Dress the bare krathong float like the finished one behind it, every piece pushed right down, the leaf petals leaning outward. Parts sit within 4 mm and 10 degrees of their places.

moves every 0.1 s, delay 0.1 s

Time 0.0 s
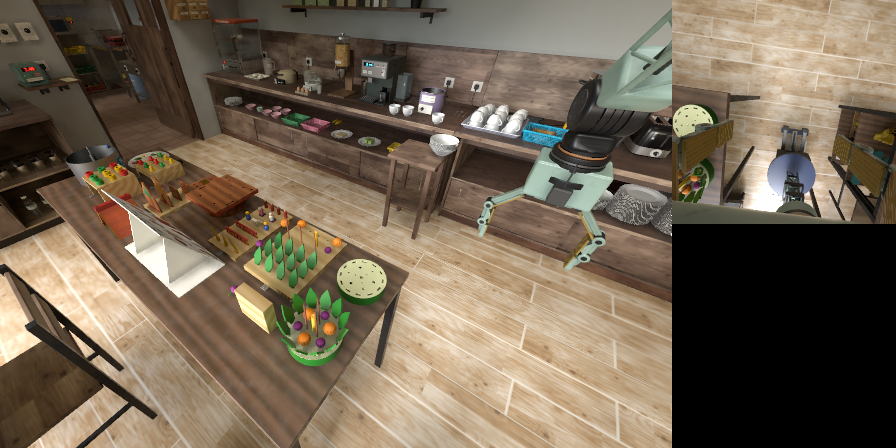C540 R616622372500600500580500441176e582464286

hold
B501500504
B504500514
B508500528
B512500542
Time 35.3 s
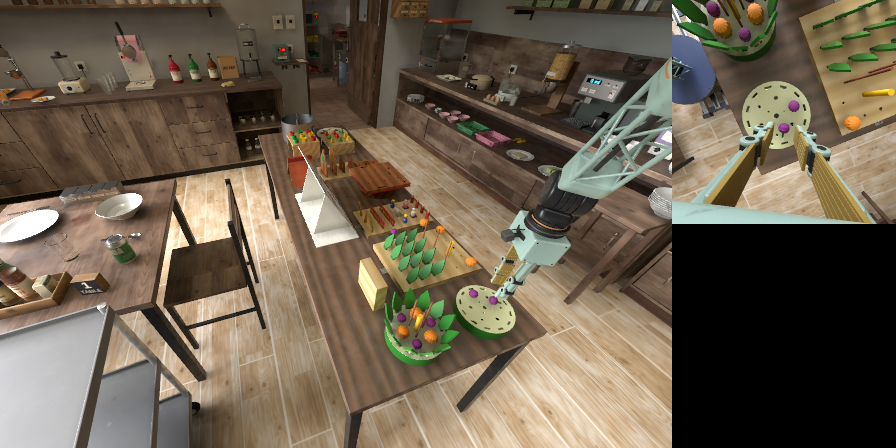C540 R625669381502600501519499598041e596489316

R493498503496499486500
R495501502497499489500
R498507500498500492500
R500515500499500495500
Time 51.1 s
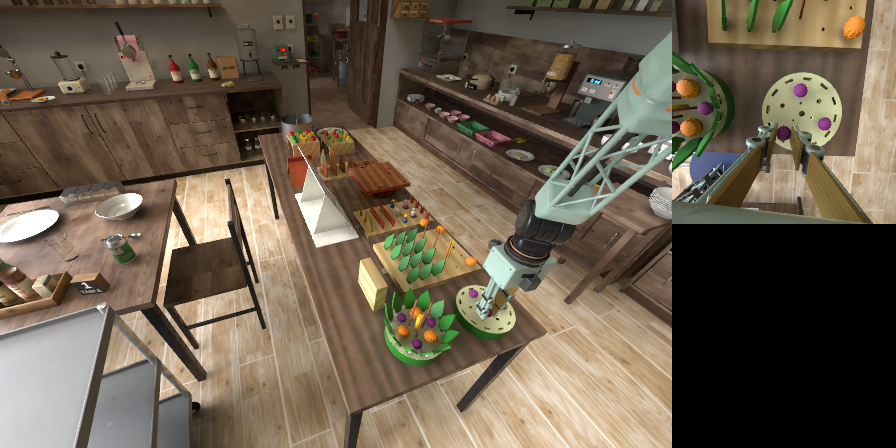C540 R614680366500600500597500523026e594490317

R500510500
R500510500
R500510500
R500508500
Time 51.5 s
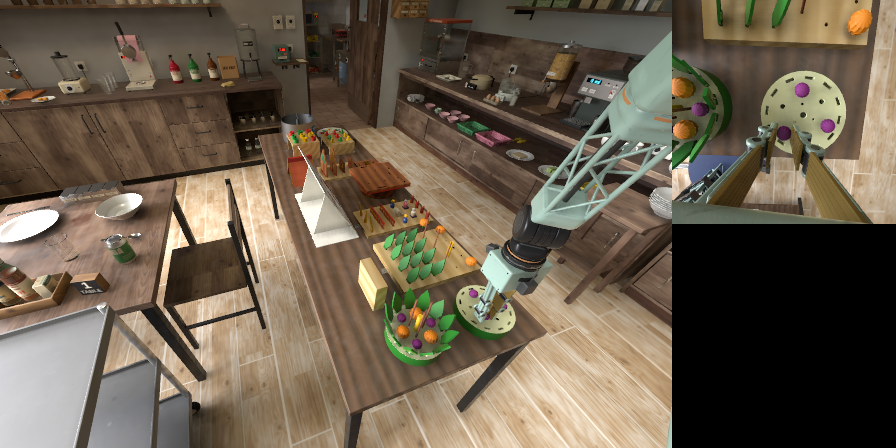C540 R614684366500600500597500523026e595493320

R500506500
hold
hold
hold
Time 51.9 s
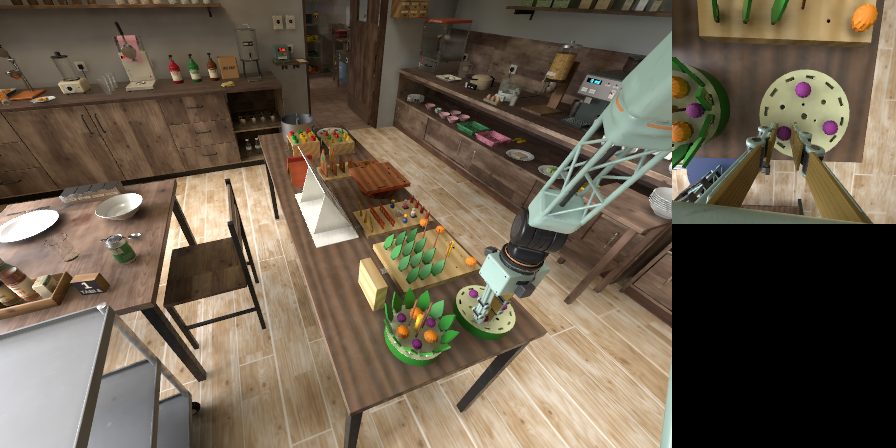C540 R614686366500600500597500523027e595494321

R500501500500500500510
hold
hold
hold
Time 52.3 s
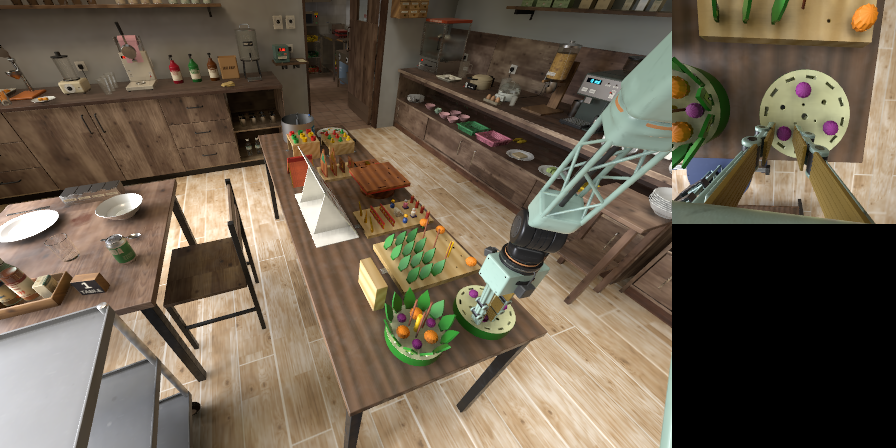C540 R614687366500600500597500523037e596494321

hold
hold
R500488500
R500478500500500500515
R501471502500499500500
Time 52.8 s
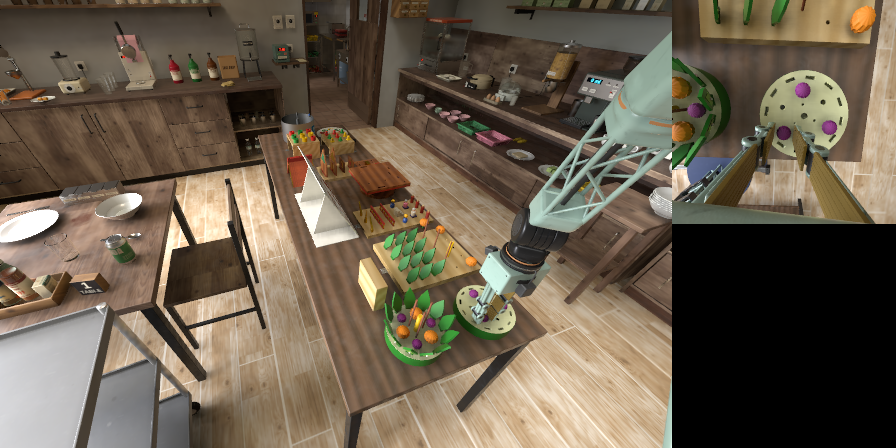C540 R614682366500600500597500523037e594491318

R502475508500497500500
R505480521499494500500
R508485535499491500500
R512491549499487501500
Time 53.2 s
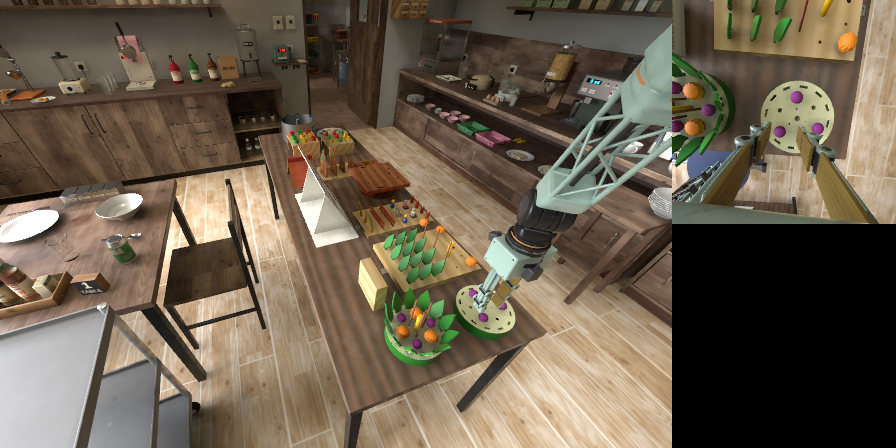C540 R616673374500600500595500530052e593488316

R514494557500483500500
R516496562501481500500
R515499563501480500500
R515501562502480500500
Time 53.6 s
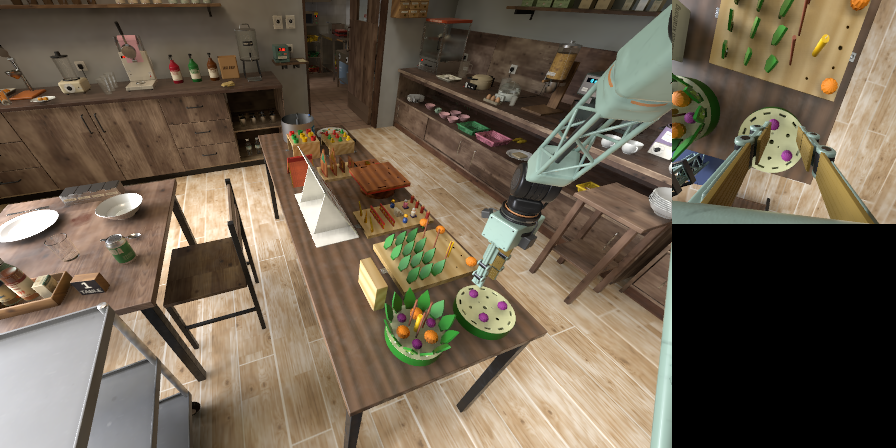C540 R621671394499600498586501550052e594495323

R514503561503481499500
R513505556503484499500
R511508547503488499500
R508514534503491499500
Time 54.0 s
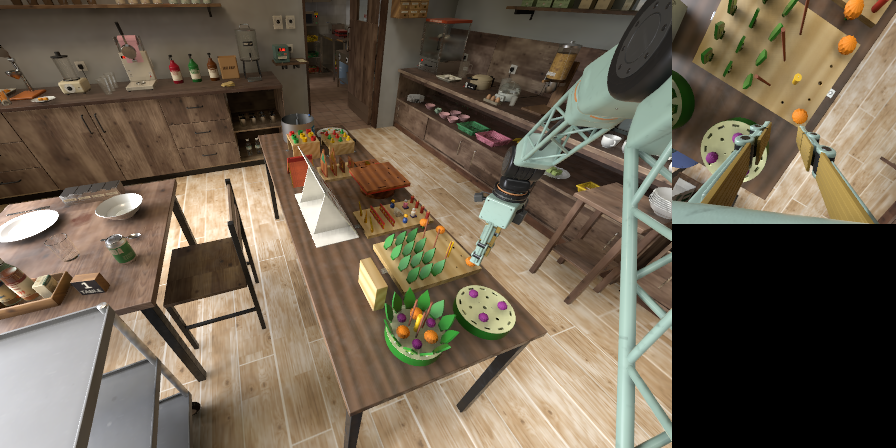C540 R626672418499600498571502570052e596509334

R505517522503494499500
R503518511502496499500
R501514504
R500509500
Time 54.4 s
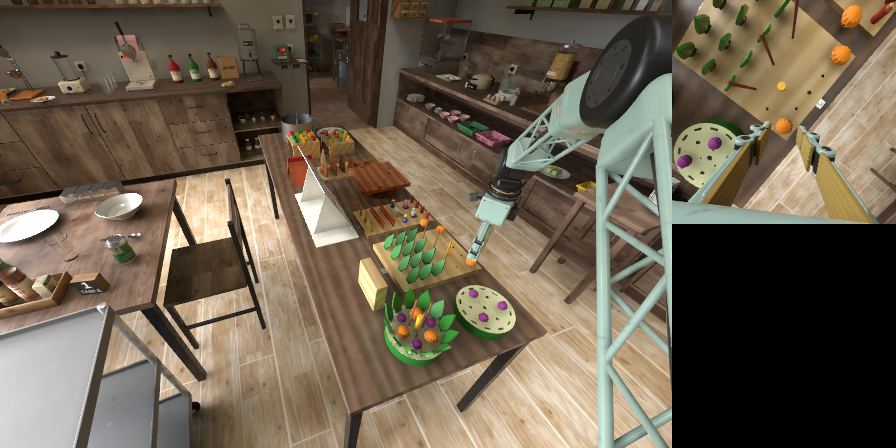C540 R628679426500600498565501576052e597520341

R500505500
hold
R500501500501500500500
hold
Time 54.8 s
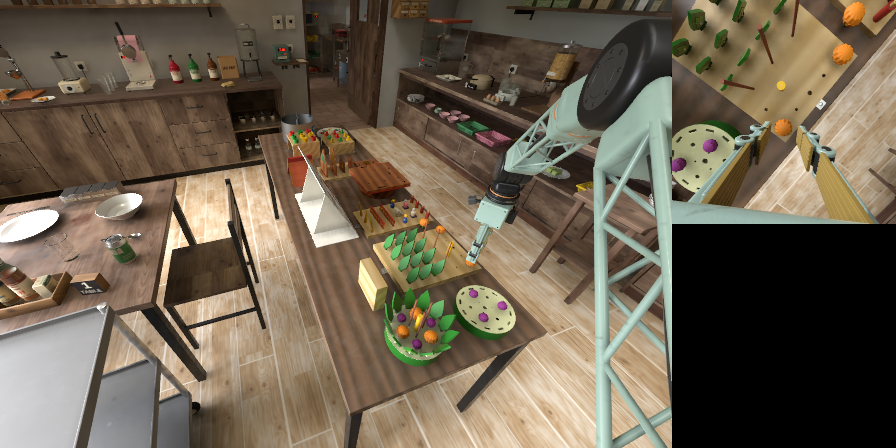C540 R628680426500600500565500576052e597520340

hold
hold
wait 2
R500510499
R499519499
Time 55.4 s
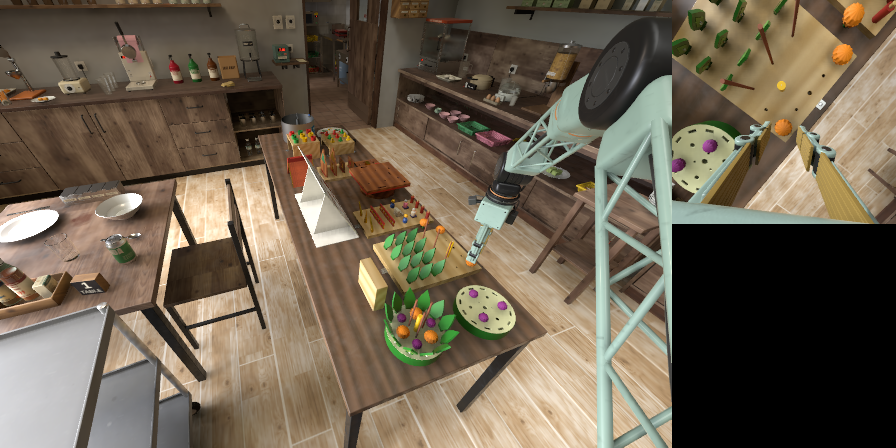C540 R628681426500600500565500576052e598521341

R499523500
R499518501500500500483
R500511500
R500507500
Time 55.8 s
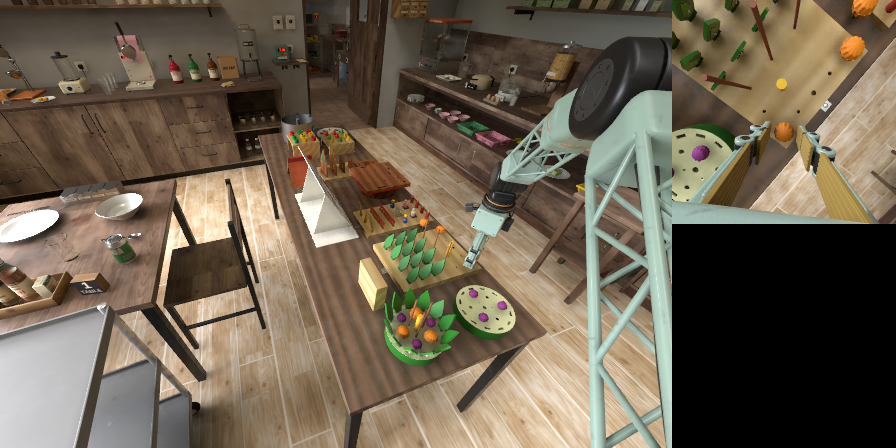C540 R628689426500600499565500576050e598525343

hold
hold
hold
R500489500
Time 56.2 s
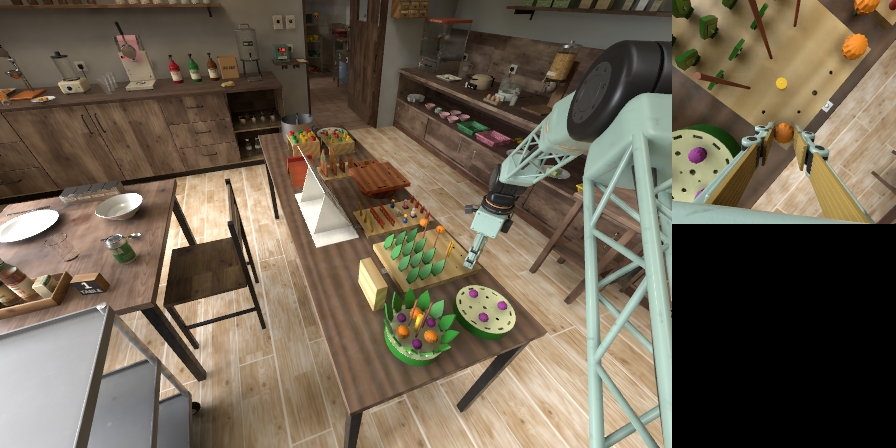C540 R628689426500600500565500576036e598526343

R500478498
R500473492
R500478483500498500500
R499482467500496500500
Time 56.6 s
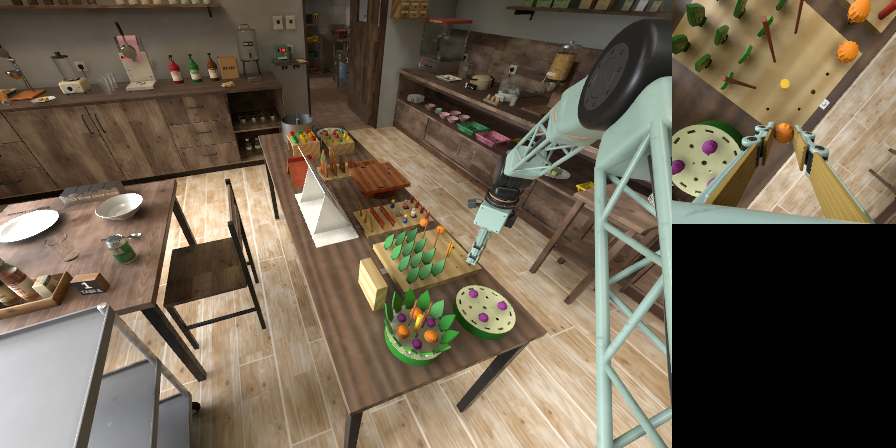C540 R628681422500600500564500577036e597518339

R498481452499494500500
R498482442499493501500
R498485440499493501500
R498489445498494501500
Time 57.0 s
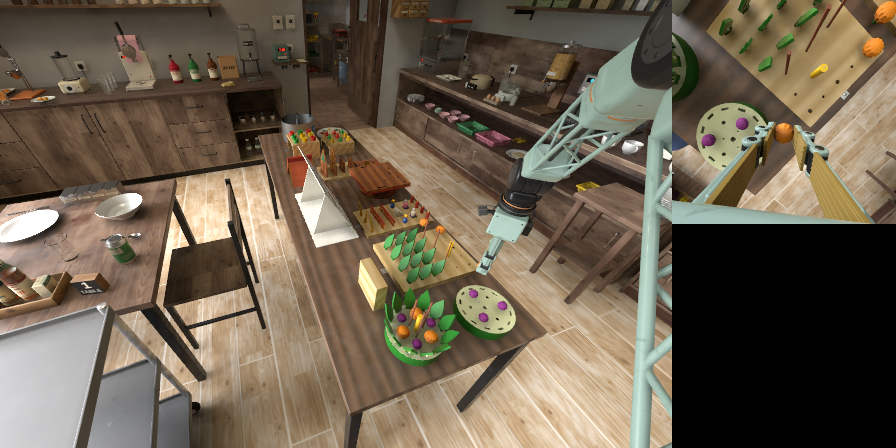C540 R627674404501600501558499581036e597505330

R498495455497495500500
R499505470
R499512481497498501500
R500516492498499501500
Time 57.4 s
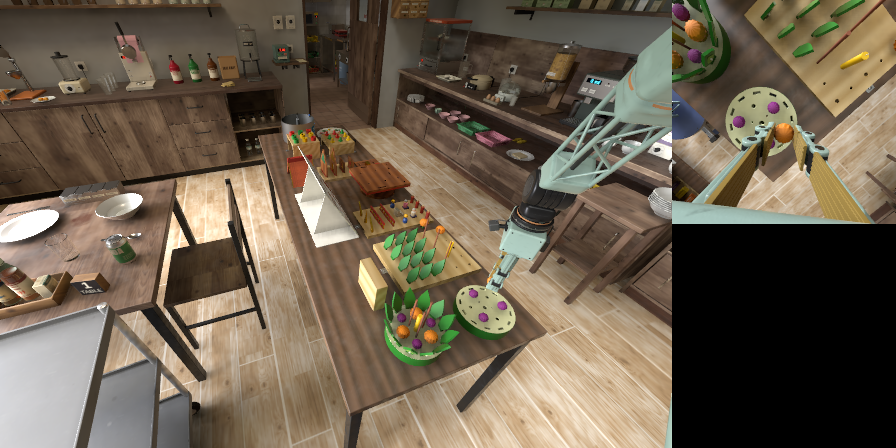C540 R627674387501600501553499585036e598495321

R500515497
R500509500
R500505500
hold
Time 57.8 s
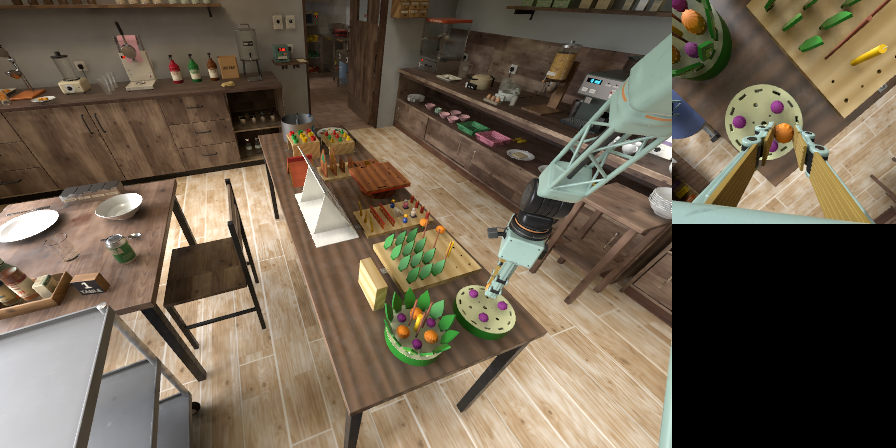C540 R627678386500600500553500585036e599498323

R500501500
hold
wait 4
R500503500
R500507500
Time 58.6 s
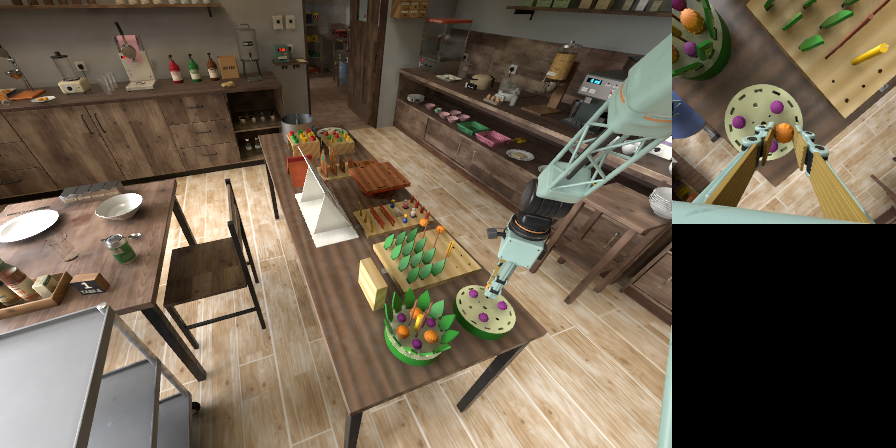C540 R627679386500600500553500585036e600498323

R500510500
R500509500
R500509500
R500510500
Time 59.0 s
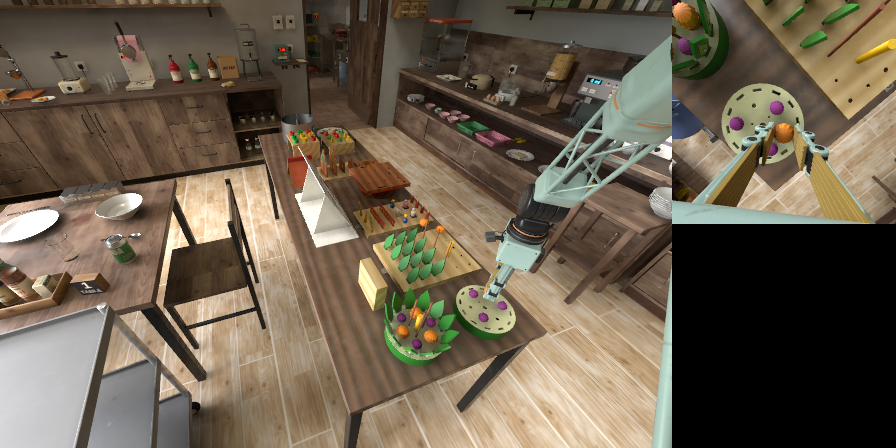C540 R627683386500600500553500585036e600501325

R500509500
R500506500
hold
hold
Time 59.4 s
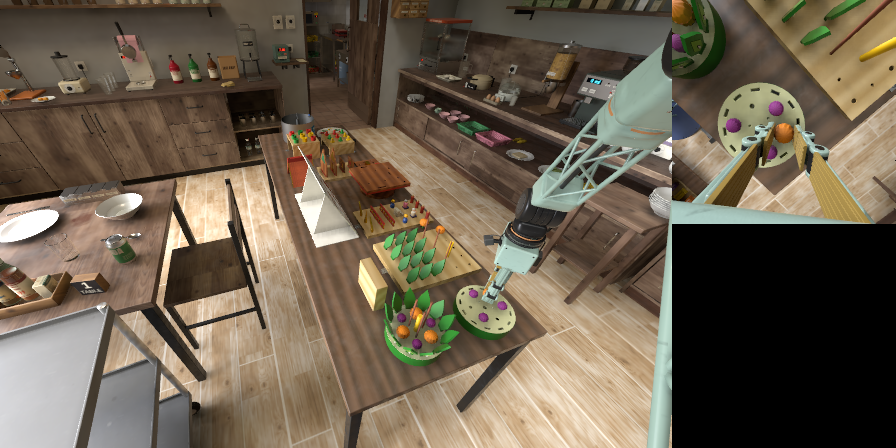C540 R627685386500600500553500585036e601503326

R500501500500500500511
hold
hold
hold
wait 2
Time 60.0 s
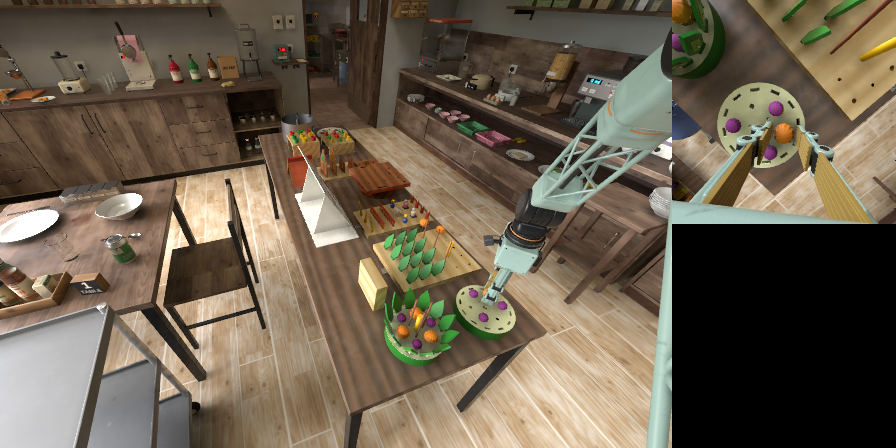C540 R626686386500600500553500585048e601503326

R500489500
R500478500
R499470501
R499472504500500500504
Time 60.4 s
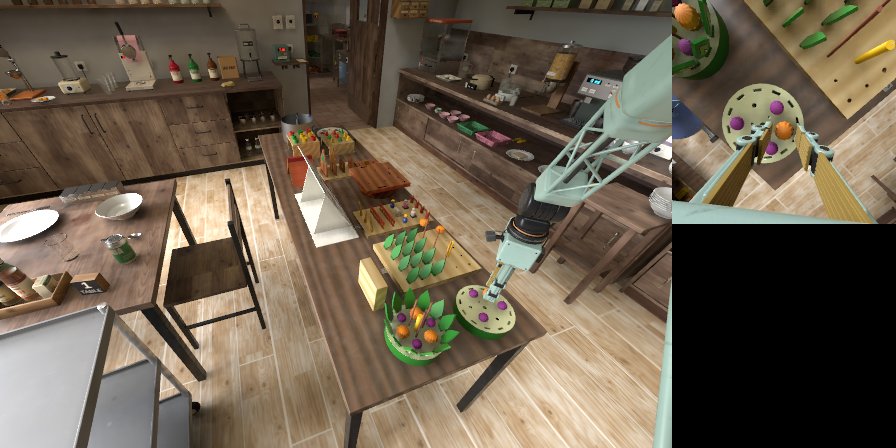C540 R626678386500600500553500585047e599498323

R497477515499501500500
R496482528
R493487544499502500500
R491489555500503500500
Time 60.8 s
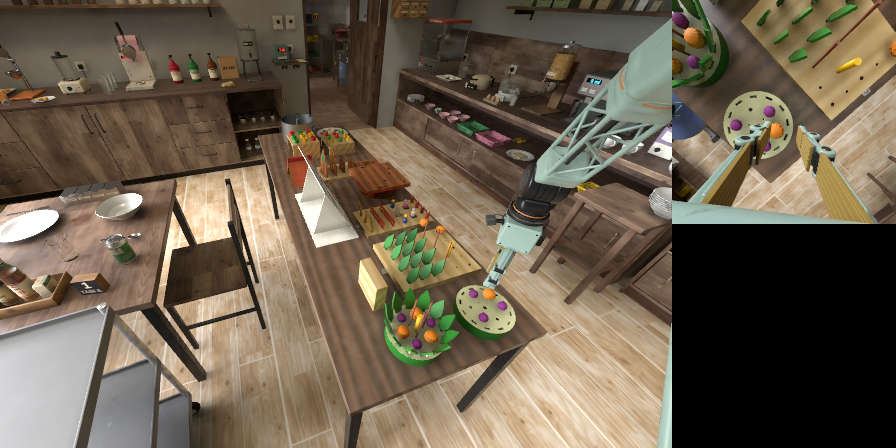C540 R625671394500600499554500584051e597496322

R489491561501503500500
R489494563501503500500
R489496564501503500500
R490498565502503500500
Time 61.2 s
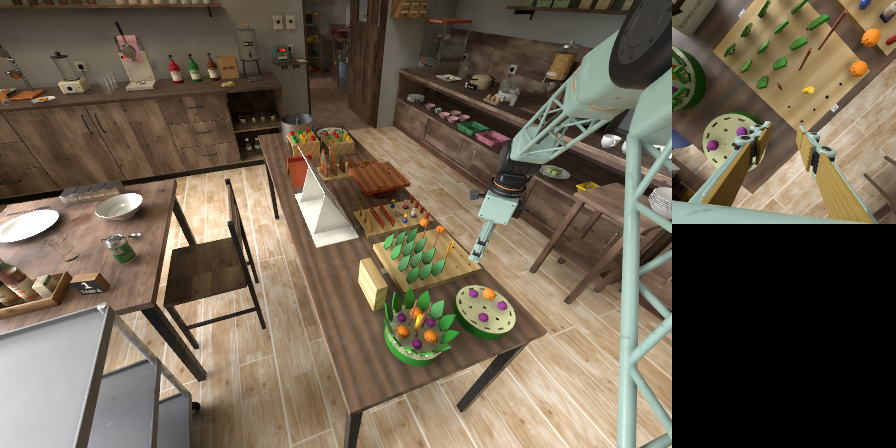C540 R621667422500600498558502581051e592509335

R490500565502504500500
R490501564503504500500
R489504565503503500500
R489507563503503499500
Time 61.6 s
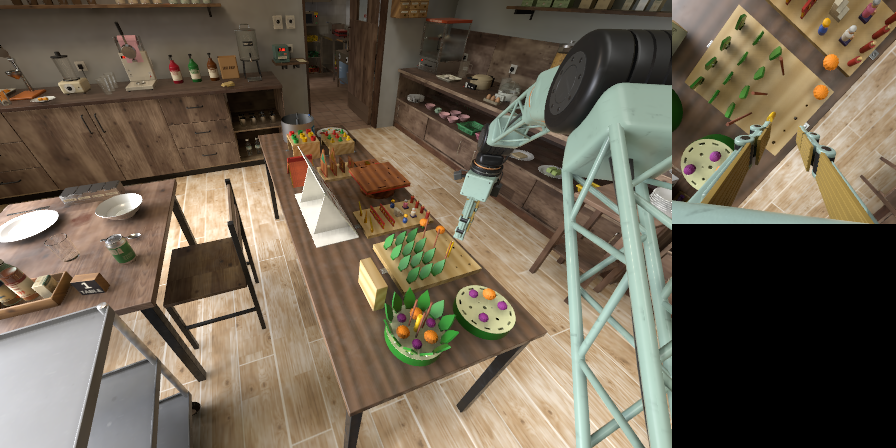C540 R616666448499600498562502578051e589528348

R490513559503503499500
R491519552
R495525538503502500500
R497528525
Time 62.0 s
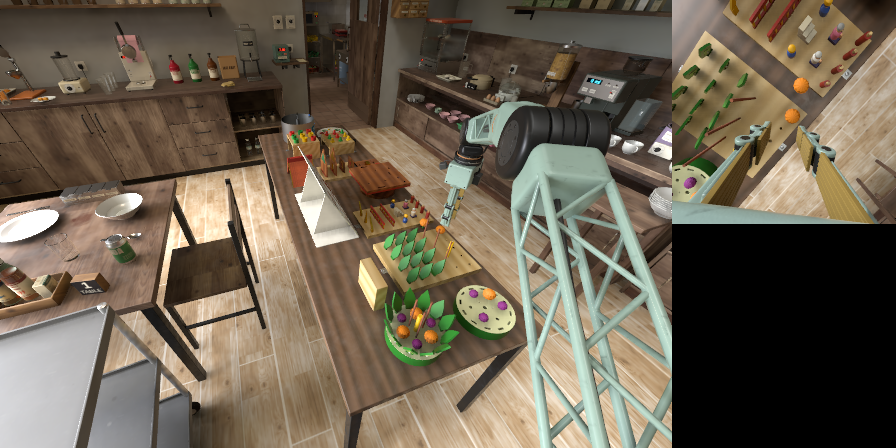C540 R613671466500600498564502577051e587548357

R498524513
R499517505
R500510501
hold
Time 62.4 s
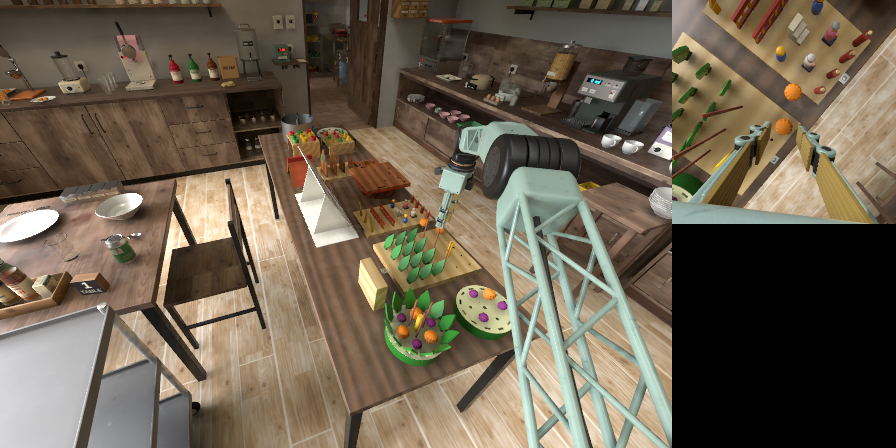C540 R612680471500600499565501576051e586561362

R500502500
hold
hold
hold
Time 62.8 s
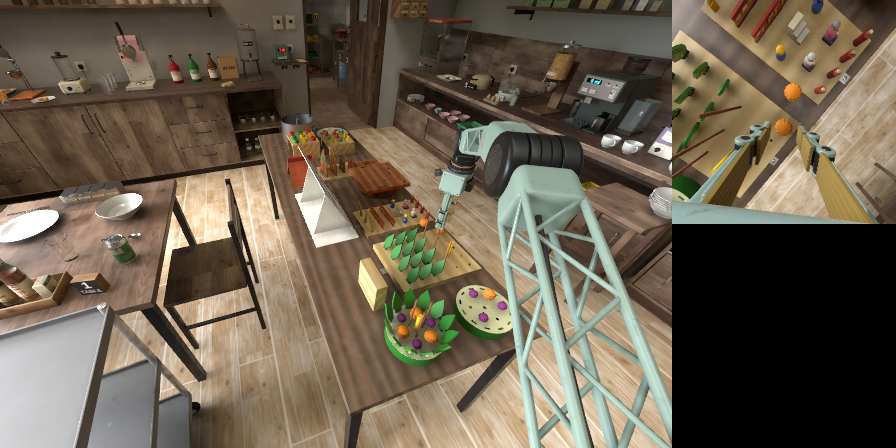C540 R612680471500600500565500576051e587560361

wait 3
R499510500
R499519500
R499524500
R500519500500500500483
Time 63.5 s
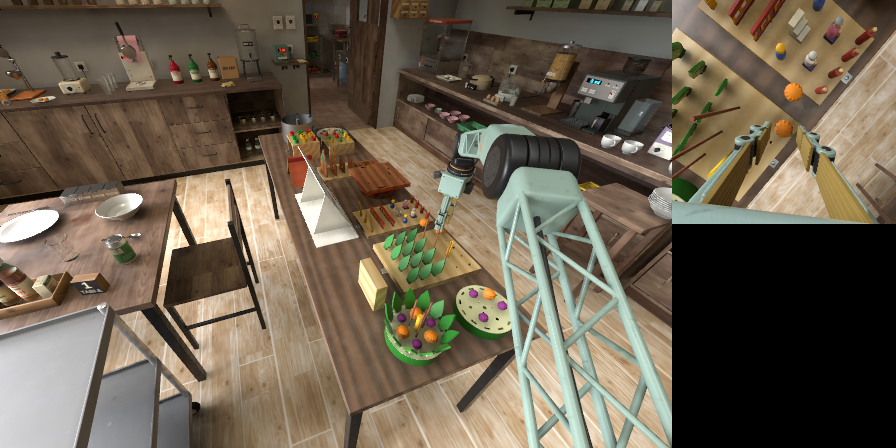C540 R612685471500600500565500576051e587564362

R500510500
R500506500
hold
hold
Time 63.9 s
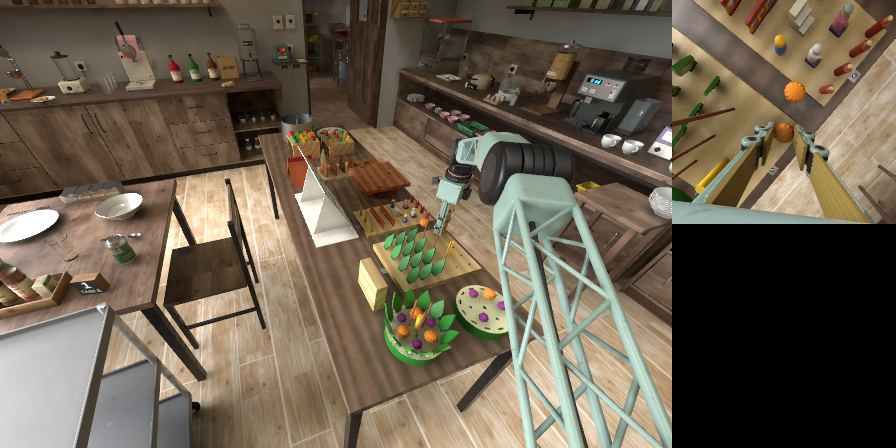C540 R612689471500600500565500576036e587565363

hold
R500490500
R501478499500501500500
R504469493500503500500
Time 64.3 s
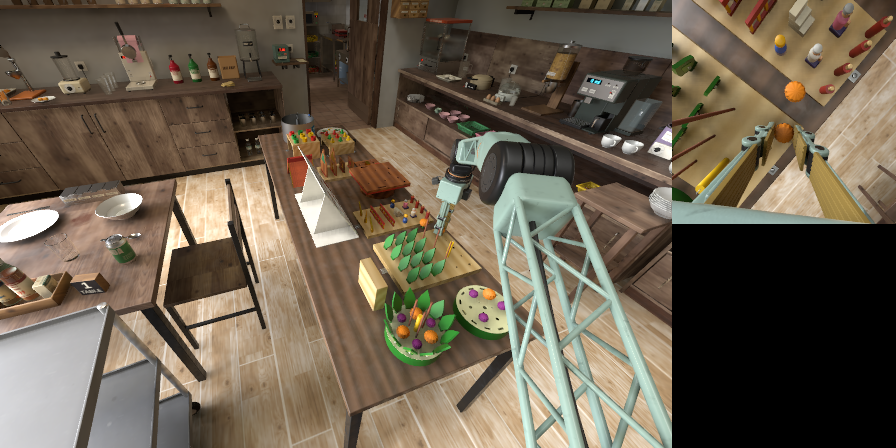C540 R612689471500600500565500576036e587565362

R509470484500505500500
R514474470500508500500
R518474459500510500500
R518475449499513500500
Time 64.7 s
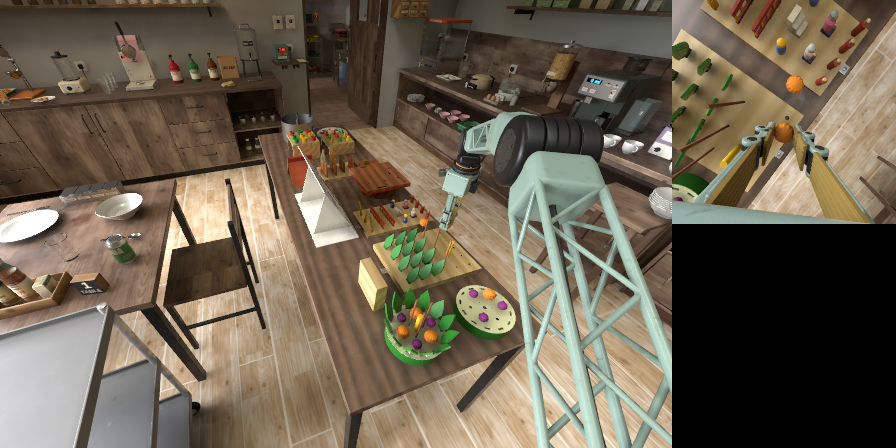C540 R616676462500600501572499570036e589542354

R515477443499515501500
R511481439498516501500
R509483435498518501500
R504487434497519501500
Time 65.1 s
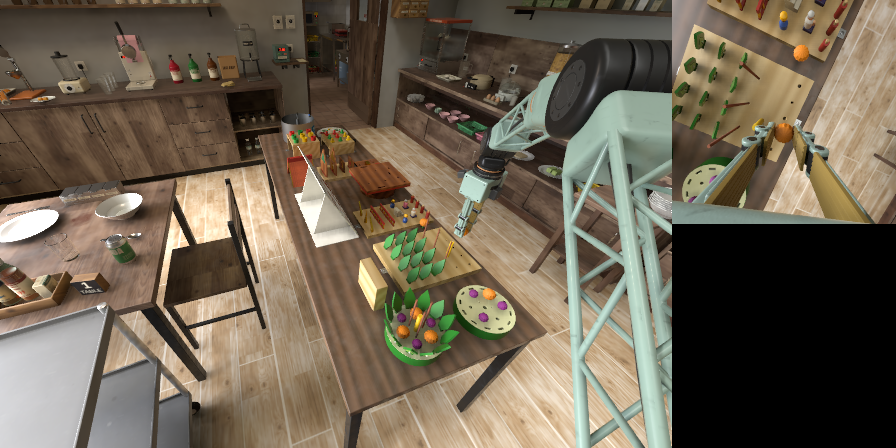C540 R622667439500600503585498553036e592516340

R500490431497519501500
R496494432497519500500
R491498432497519500500
R486502434497518501500
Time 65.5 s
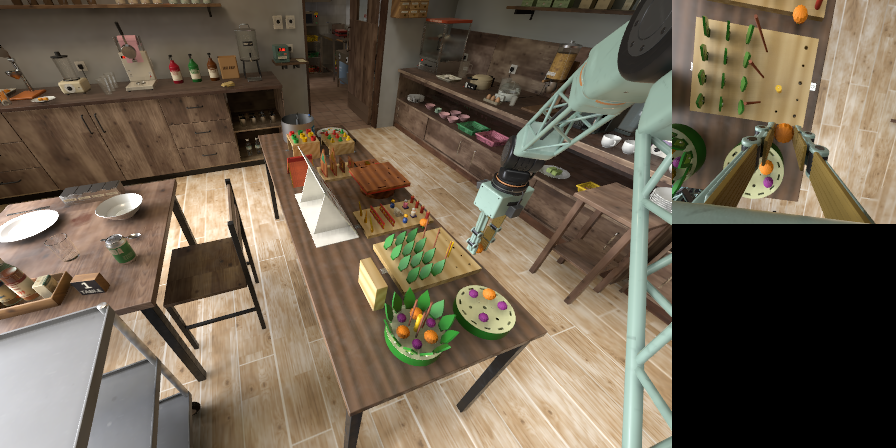C540 R621664412501600503596498528036e592497325

R483507435497517501500
R480513441497515501500
R478517448496512501500
R480521462496509501500
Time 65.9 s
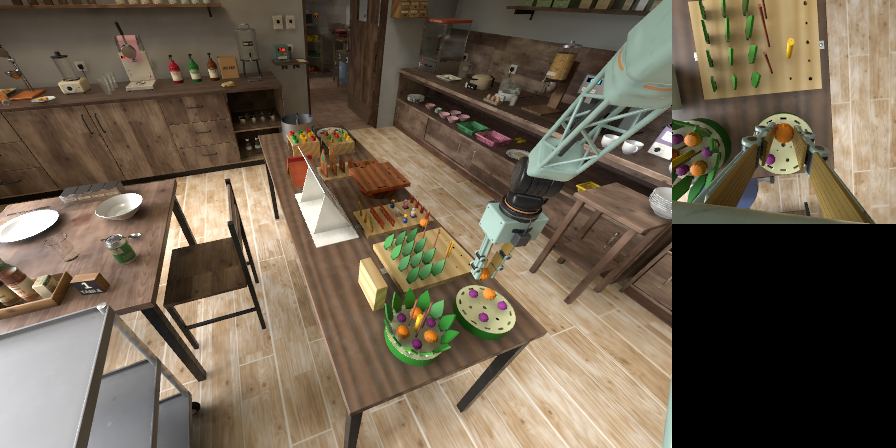C540 R616666389501600503600499508036e590489318

R485524476497507501500
R491524488
R497520496498502501500
R499512500
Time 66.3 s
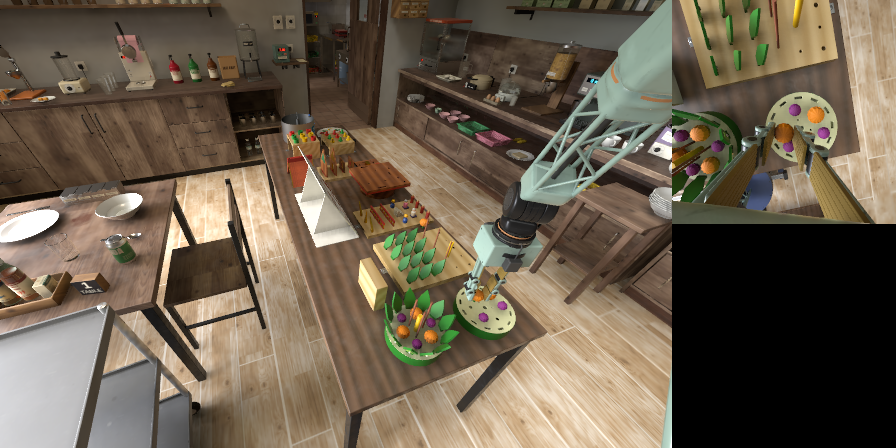C540 R609676377501600501600500497036e589490319

R500506501
R500502500
hold
hold
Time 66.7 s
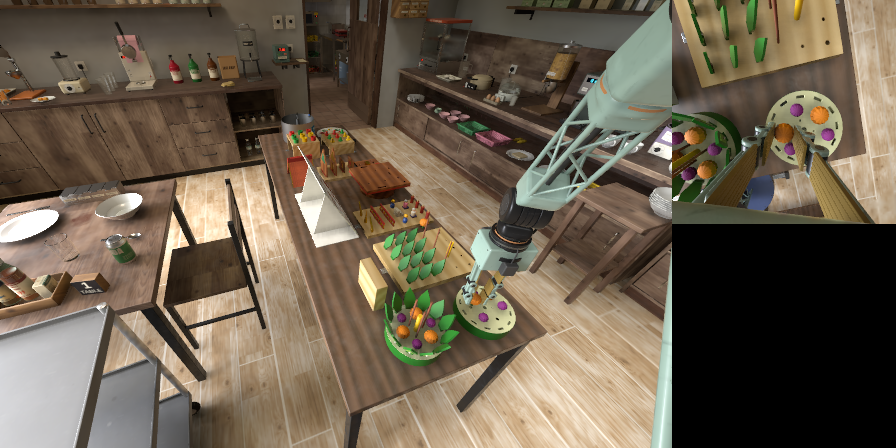C540 R609679377500600500600500497036e590492321

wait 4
R500504501
R500508501
R499510500
R499509500
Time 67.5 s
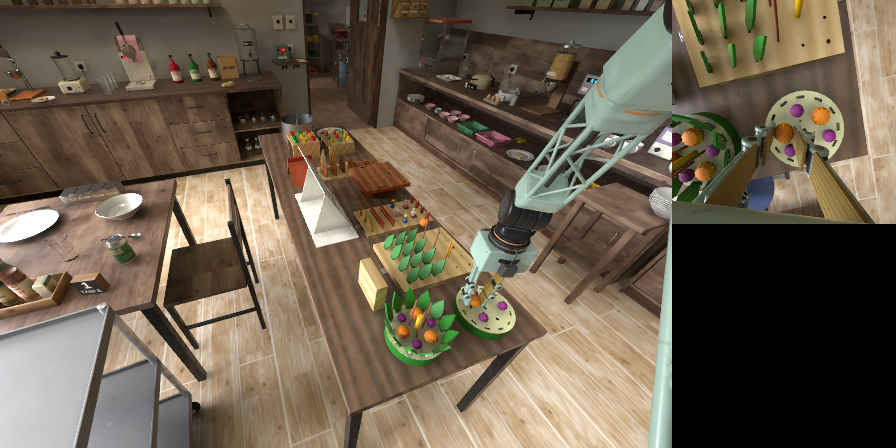C540 R609681377500600500600500497036e590493322

R500509500
R500511500
R500509499
R500506500
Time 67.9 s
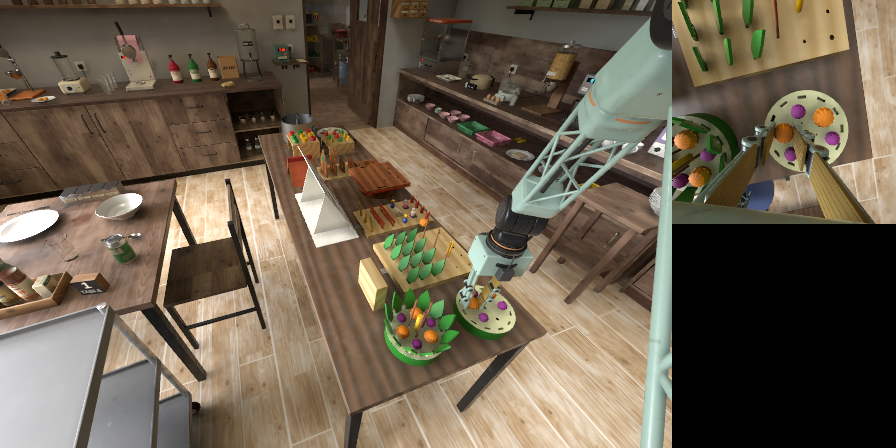C540 R609685377500600500600500497036e591496324

hold
hold
R500502500500500500511
hold
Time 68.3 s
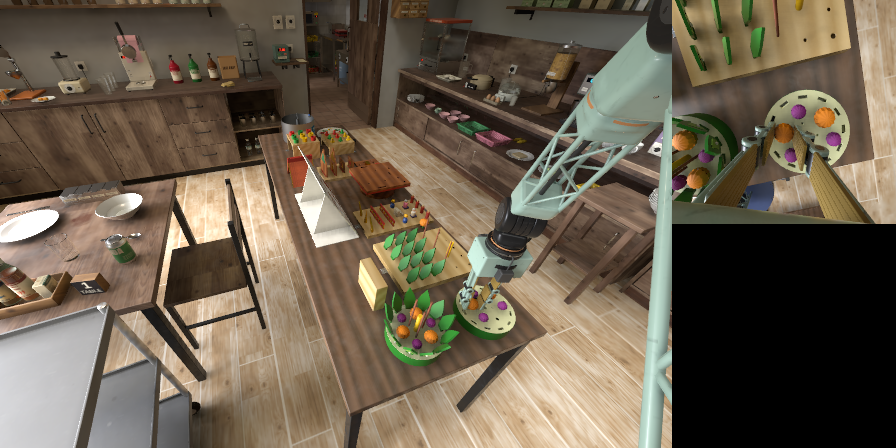C540 R609685377500600500600500497036e591496325

hold
hold
hold
hold
R500488500
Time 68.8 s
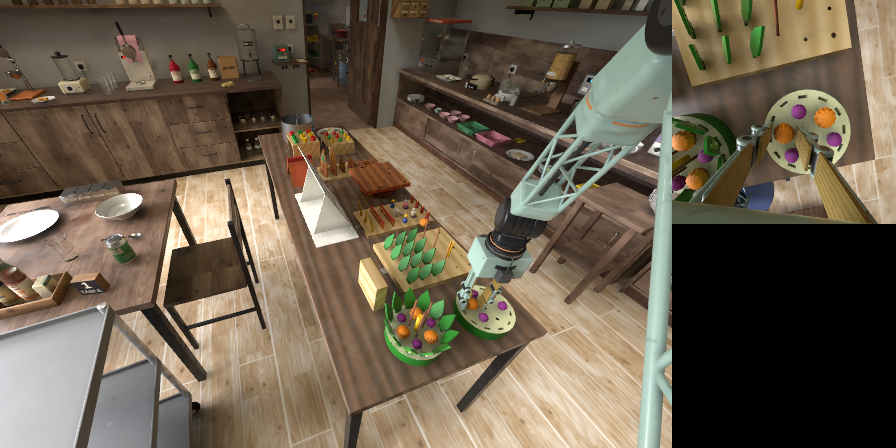C540 R609686377500600500600500497047e591497325

R500476501
R501467502501499500500
R503469506500499500504
R509472519500498501500
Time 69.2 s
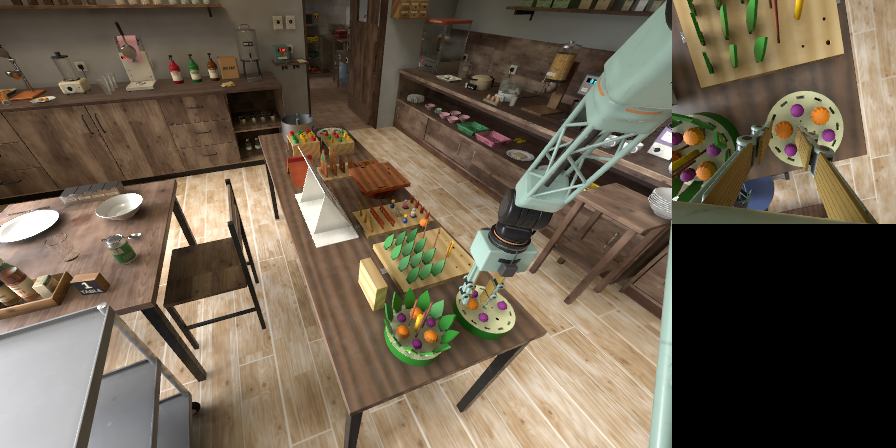C540 R609676377500600501600500497047e589489318

R513475534501497501500
R516482550502496501500
R515487560503495501500
R512493566504494501500
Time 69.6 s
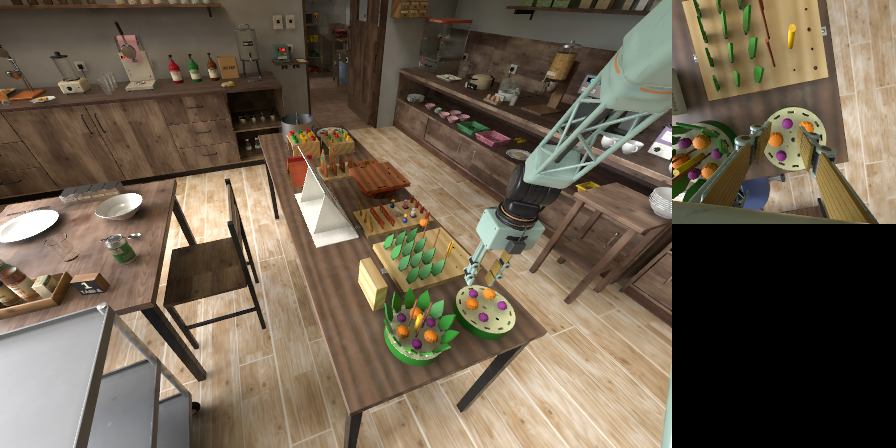C540 R614666393499600503600501502051e590492321

R509497567505493500500
R504499568506493500500
R501502568506493500500
R497503568506493500500
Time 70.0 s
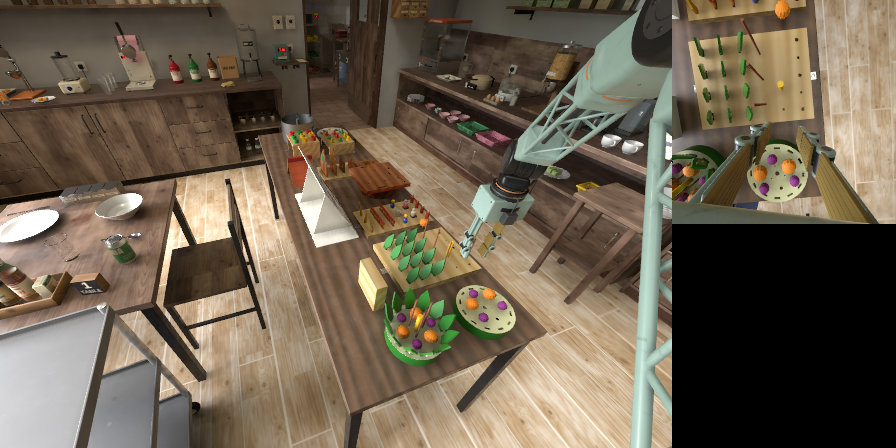C540 R617665420497600506599502511051e591505332

R493504568507493500500
R490506567507493500500
R487507566507493500500
R483508566507493500500
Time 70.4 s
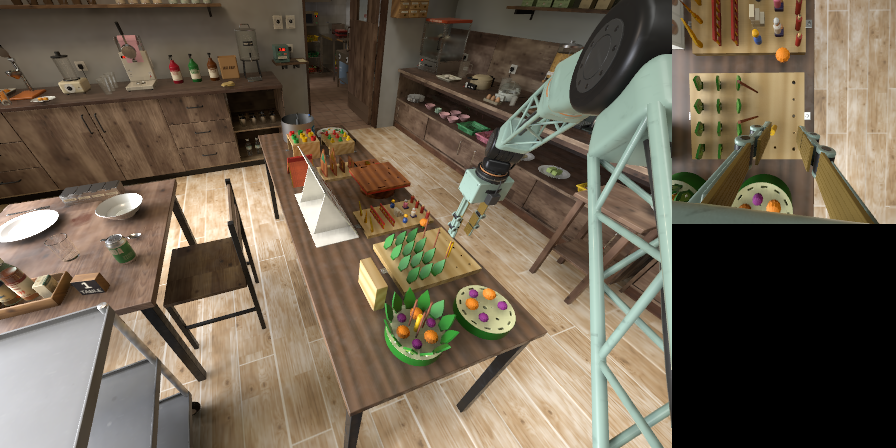C540 R615666447495599510598502522051e590521344

R479509565507494500500
R478510560507495500500
R476512554507495500500
R478514542
